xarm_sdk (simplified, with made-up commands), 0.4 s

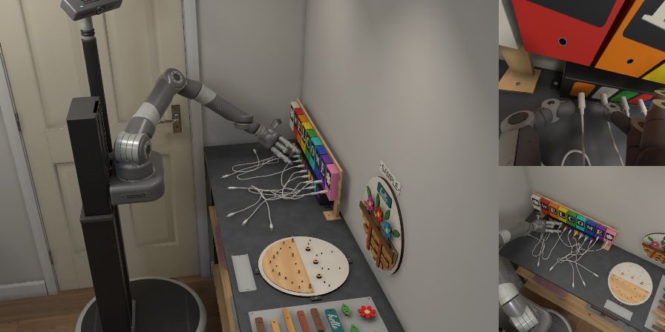R 762 328 887, 79 -18 -58, -3 -96 27, 21, tips 0 -23 158, 30 123 158, 0 21 160, -30 125 156. Base. Camera 215 -1890 2144, 13 85 -50, 99 -16 -1
arm.set_servo_cartesian([762.4, 327.9, 886.6, 155.6, -50.1, 17.6])
arm.set_gripper_position(119)
arm.move_thumb(0.0, -23.3, 157.8)
arm.move_index(30.3, 123.1, 158.4)
arm.move_middle(0.0, 21.3, 160.4)
arm.move_ring(-30.3, 125.1, 156.3)
base.move(0.0, 0.0, 0.0)

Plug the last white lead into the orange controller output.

arm.set_servo_cartesian([762.0, 327.7, 886.9, 155.7, -50.0, 17.4])
arm.set_gripper_position(54)
arm.move_thumb(0.0, -17.3, 157.8)
arm.move_index(30.3, 125.1, 156.4)
arm.move_middle(0.0, 14.3, 160.4)
arm.move_ring(-30.3, 125.0, 156.5)
